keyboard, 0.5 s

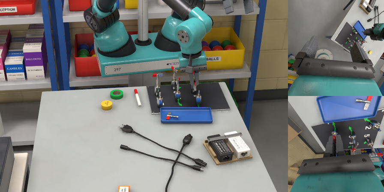R 180 884 1510, 13 99 -4, -99 13 -1, 6. L 367 709 1749, 15 81 -57, -83 -21 -51, 94. Camera 1006, 0 53 85, 100 0 0

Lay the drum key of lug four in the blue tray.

R> a51 f42 s46 k2 e15 l25 x6
